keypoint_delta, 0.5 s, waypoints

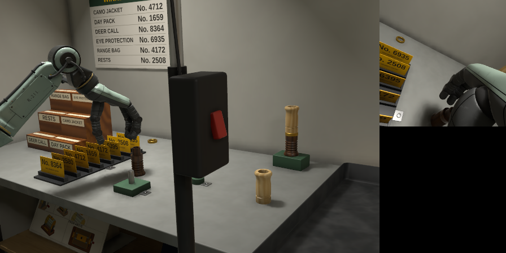R -230 279 1115, 1 100 0, 84 -1 54, 66, tips 19 13 148, 27 99 150, 5 99 150, -16 100 145. Base. Camera 1195, -1 23 97, 100 4 0

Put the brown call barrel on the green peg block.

R522489496500499502502499499t500500500i500500500m500500500r500500500 B500500500
